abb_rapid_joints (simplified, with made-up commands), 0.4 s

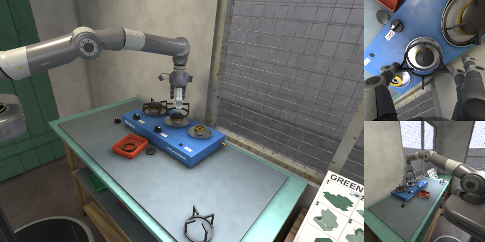R joints 13 67 6 34 -34 95 -93, 813 -138 1058, 1 1 -100, 56 83 1, 116, tips 0 -73 176, 30 98 175, 0 66 178, -30 96 175. Torso joints 867. Base. Camera 193 -949 1515, 55 68 -48, 79 -61 5
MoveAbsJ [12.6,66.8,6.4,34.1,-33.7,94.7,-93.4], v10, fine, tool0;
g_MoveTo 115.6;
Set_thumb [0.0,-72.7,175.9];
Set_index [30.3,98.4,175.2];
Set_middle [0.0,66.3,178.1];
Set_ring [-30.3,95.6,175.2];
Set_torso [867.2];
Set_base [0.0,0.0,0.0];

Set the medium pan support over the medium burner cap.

MoveAbsJ [12.7,68.0,6.8,35.5,-32.7,91.1,-91.6], v80, fine, tool0;
g_MoveTo 100.7;
Set_thumb [0.0,-58.6,177.4];
Set_index [30.3,98.0,175.4];
Set_middle [0.0,44.3,178.2];
Set_ring [-30.3,95.2,175.4];
